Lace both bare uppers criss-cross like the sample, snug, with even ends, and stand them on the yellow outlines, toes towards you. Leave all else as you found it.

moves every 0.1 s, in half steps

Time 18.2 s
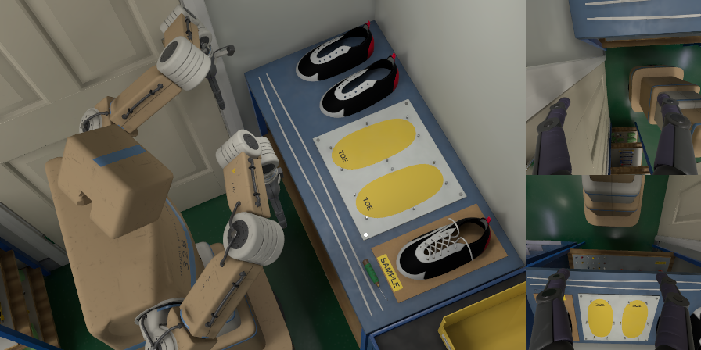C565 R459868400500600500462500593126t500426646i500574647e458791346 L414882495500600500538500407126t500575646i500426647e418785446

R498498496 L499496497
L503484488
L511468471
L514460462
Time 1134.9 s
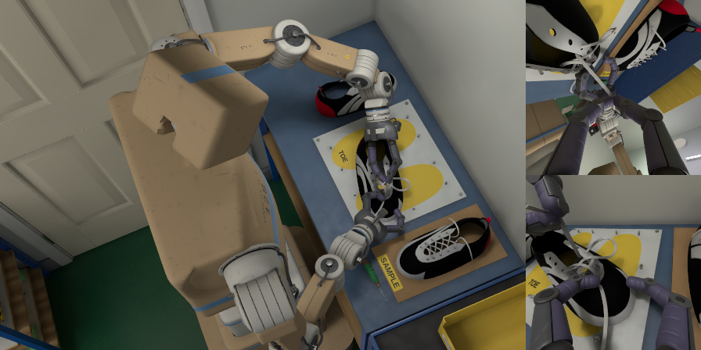C565 R535905408554545571569525432034t500474630i500525631e473854310 L531880416509550414584449480000t500506646i500496647e472810473

L506472459458460568500e510530441
L504470458458464573500
L506464456463470569500
L507450446477482545500
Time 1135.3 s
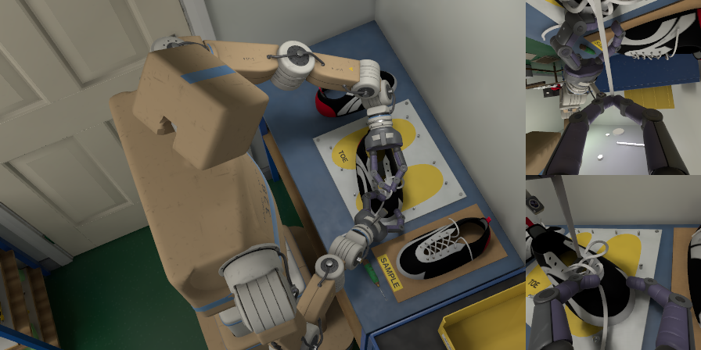C565 R535905408554545571569525432034t500474630i500525631e473854310 L533873407511531406599495510000t500506646i500496647e474815461

L505434438489492522500
L504432444e504484512
L501440456e500492512
L498464476e500498504
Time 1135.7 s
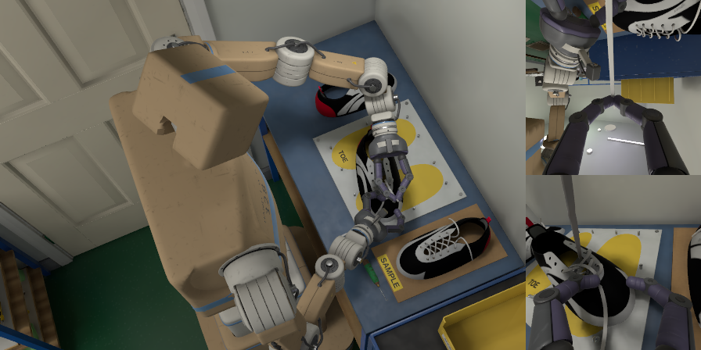C565 R535905408554545571569525432034t500474630i500525631e473854311 L534862397511530405599500512000t500506646i500496647e475813463

hold
Rt500500501
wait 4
L496496500
hold
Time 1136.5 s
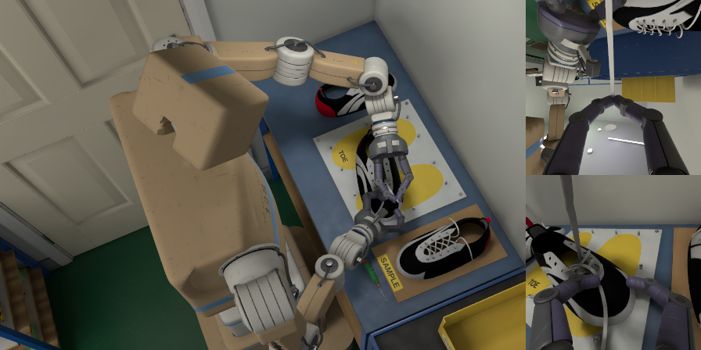C565 R535905408554545571569525432034t500474630i500525631e473855310 L534861396511530405599500512000t500506646i500496647e475813463

hold
hold
L497494498
L496492495
Rt500500502 L497490493
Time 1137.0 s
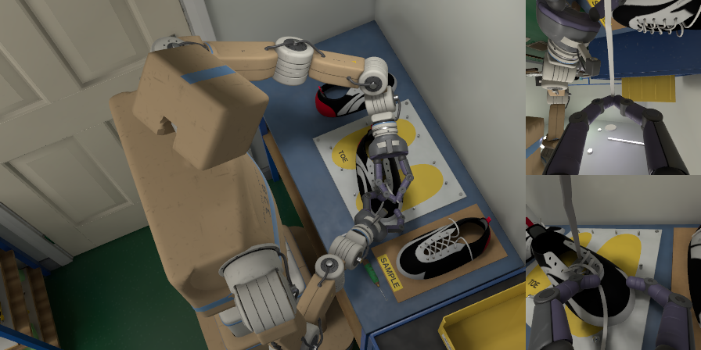C565 R535905408554545571569525432034t500474630i500525631e473855310 L534860395511530405599500512000t500506646i500496647e475813464

L497488493
L497488493
L497490493
L497490493
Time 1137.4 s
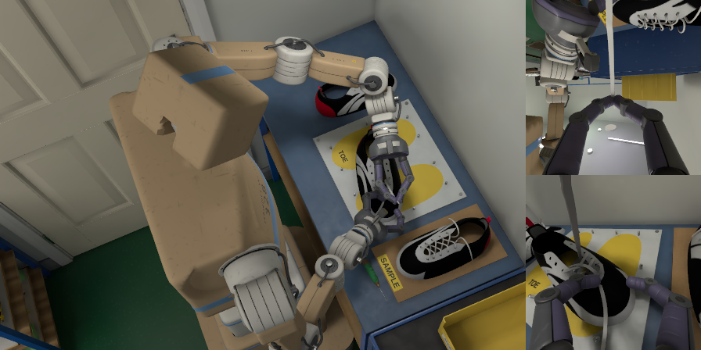C565 R534904408554545571569525432033t500475630i500525631e473855310 L534859394511530405599500512000t500506646i500496647e474814464

L497488493
Rt500499501 L497488493
L497490493
L497490493
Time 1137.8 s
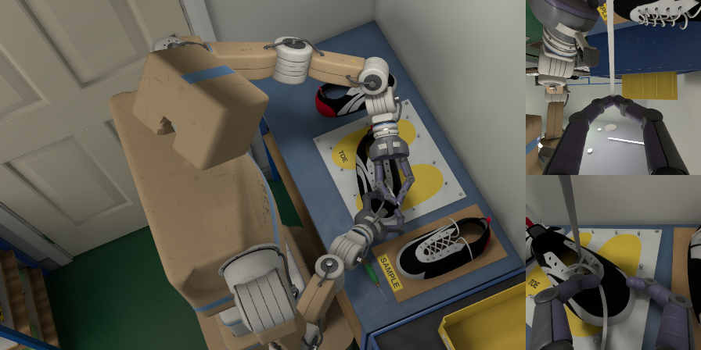C565 R535905408554545571569525432034t500475630i500525631e473855310 L534857393511530405599500512000t500506646i500496647e474814464

L497488493
L497488493
L497488493
L497498501
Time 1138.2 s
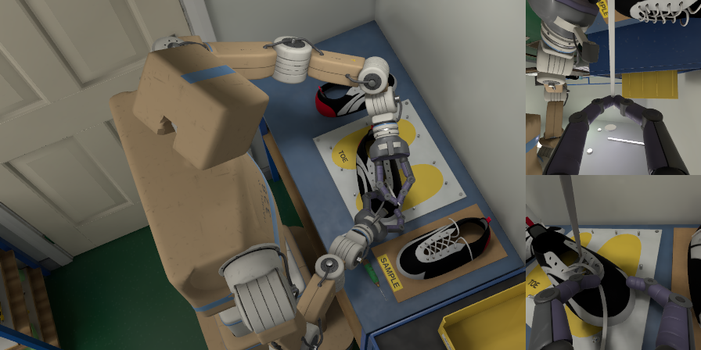C565 R535905408554545571569525432034t500475630i500525631e473855310 L534856392511530405599500512000t500506646i500496647e474814465

Rt500499501
hold
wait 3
L495500501
L496502502
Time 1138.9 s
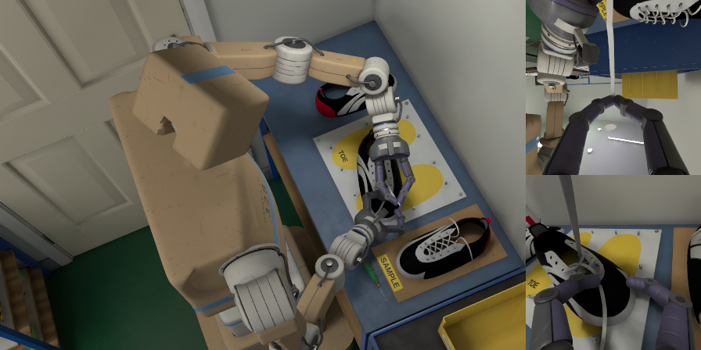C565 R535905408554545571569525432034t500474630i500525631e473855311 L534857392511529405599500512000t500506646i500496647e474814465

L496500502
hold
hold
hold
L482496503t500474484i500536474
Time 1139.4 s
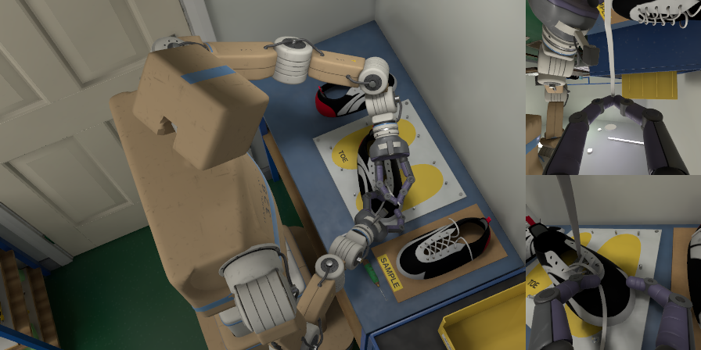C565 R535905408554545571569525432034t500474630i500525631e473855311 L534857393511529405599500512000t500506646i500496647e474814465

L467496504t500473483i500538472
R496504500 L459496505i500538471
L458494507
L469494505
